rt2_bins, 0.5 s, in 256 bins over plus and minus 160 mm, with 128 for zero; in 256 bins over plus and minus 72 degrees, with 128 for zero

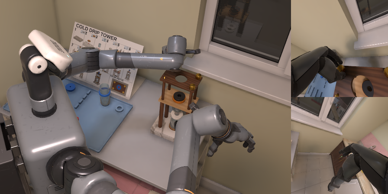R 543 -224 1336, 0 0 -100, 100 0 0, 96, tips 17 -13 122, 29 106 123, 6 107 125, -18 107 121. L 652 352 1161, 0 0 -100, -25 -97 0, 27, tips 17 -25 124, 26 -69 125, 6 -69 124, -13 -40 67. Base. Camera -13 -780 2315, 30 62 -72, 91 -40 3

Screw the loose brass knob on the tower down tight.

0 128 128 128 128 128 128 0 128 128 128 128 128 128 128 128 128 128 128 128 129 127 127 128 128 127 212 128 124 128 127 134 127 128 132 128 128 128 128 128 128 128
